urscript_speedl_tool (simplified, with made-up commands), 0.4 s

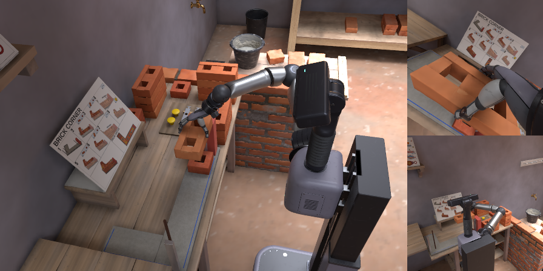R -104 1009 974, -9 93 -36, -97 0 25, 81, tips 12 -11 101, 18 99 97, 3 99 100, -12 101 95. Base. Camera 1344, -5 72 69, 100 7 0

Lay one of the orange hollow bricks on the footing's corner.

speedl(in_tool([0.222, 0.011, 0.090, 0.00, 0.00, 0.00]), a=5)
rq_move(0)
set_thumb([0.000, 0.000, 0.000])
set_index([0.000, 0.000, 0.000])
set_middle([0.000, 0.000, 0.000])
set_ring([-0.001, -0.004, 0.003])
set_base([0.000, 0.000, 0.000])
